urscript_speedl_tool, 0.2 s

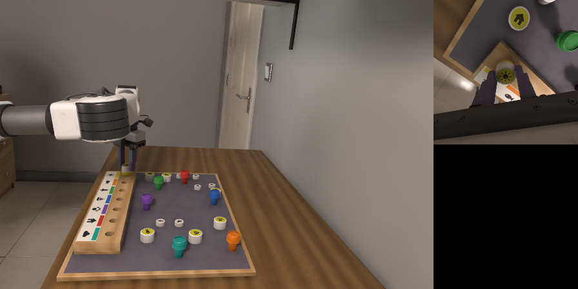R -258 384 994, 0 100 1, 90 0 -43, 32. Base. Camera 459, 2 28 96, 100 -9 0

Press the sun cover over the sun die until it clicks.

speedl(in_tool([0.000, 0.001, 0.044, 0.00, 0.00, 0.00]), a=5)
rq_move(255)
set_base([0.000, 0.000, 0.00])
